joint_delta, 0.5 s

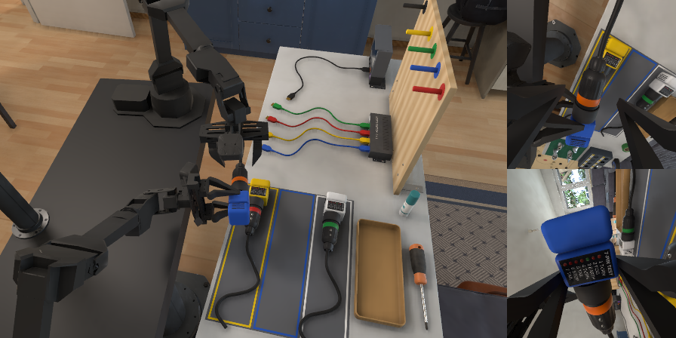R joints 84 49 79 -99 82 33, 319 49 151, 99 10 3, 4 -10 -99, 52. L joints 53 10 92 2 69 -34, 318 121 199, 7 -14 -99, 100 8 6, 66. Camera 399 -417 847, -5 63 -78, 100 8 0

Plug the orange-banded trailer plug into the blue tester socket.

R415361570704338397490 L496362544498589500499
